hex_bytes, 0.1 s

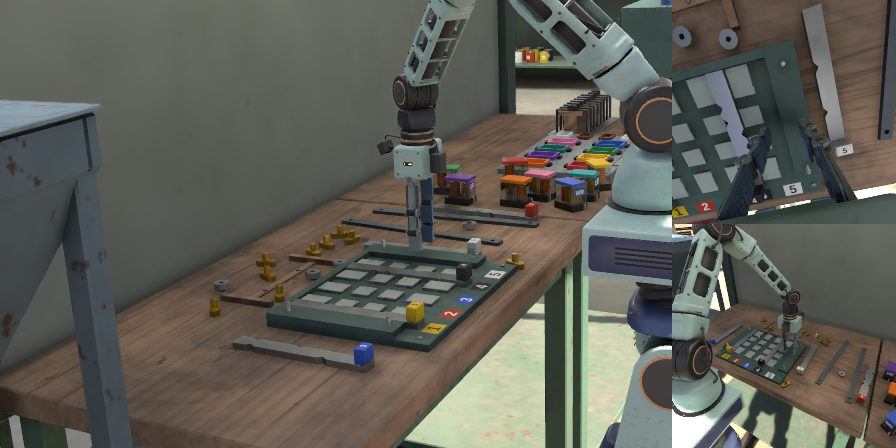R 127 590 1881, 0 100 0, 47 0 88, 44. Base. Camera 1539, -2 28 96, 100 6 0

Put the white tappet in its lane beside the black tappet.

8469238087F28047F1AD8800800800
